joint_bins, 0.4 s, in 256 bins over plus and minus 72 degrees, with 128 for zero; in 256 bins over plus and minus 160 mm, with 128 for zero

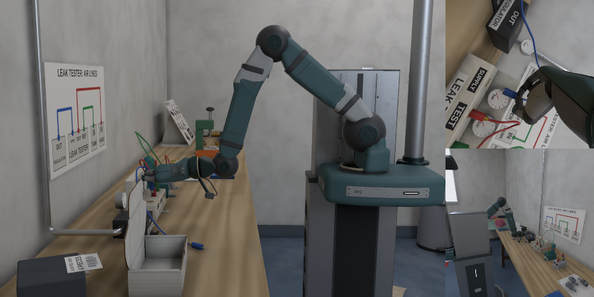R joints 89 40 124 -68 -77, 37 -608 122, -58 -78 -23, 78 -61 12, 0, tips 16 36 106, 19 52 108, 7 45 63. Torso joints 585. Base. Camera 1343 -272 414, -98 -9 -15, -9 100 0

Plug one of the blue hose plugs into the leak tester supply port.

128 136 124 120 131 0 128 128 128 128 128 128 128 128 128 128 128 128 128
